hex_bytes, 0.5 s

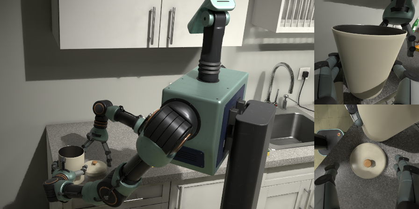R -213 895 1497, -10 97 -24, -90 1 43, 126, tips 0 -74 145, 12 73 147, -12 73 146. L -302 884 1410, 5 18 98, 100 0 -6, 99, tips 0 59 146, 12 -56 147, -12 -57 147. Camera 950, 3 38 93, 100 -7 0

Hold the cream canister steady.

79D82098D80080080014A80087B82080079B816800798820800800800800800800556800800800800800800800800800
